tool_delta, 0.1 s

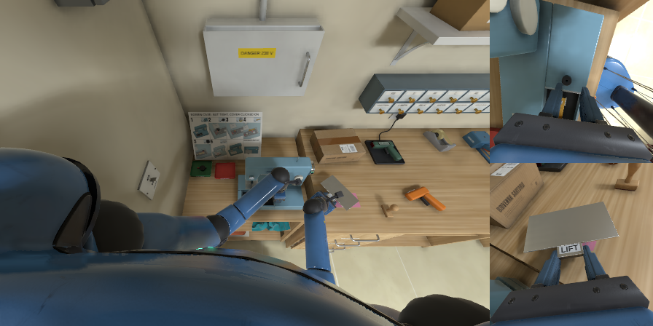R 412 822 314, 64 65 41, 54 0 -84, 44. L 164 837 331, 11 99 0, 1 0 -100, 34. Base. Head 15 57. Camera 1744, 0 84 54, 100 0 0

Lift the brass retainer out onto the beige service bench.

R500500499500500500490 L478511492500516500500 B500500500 E500500
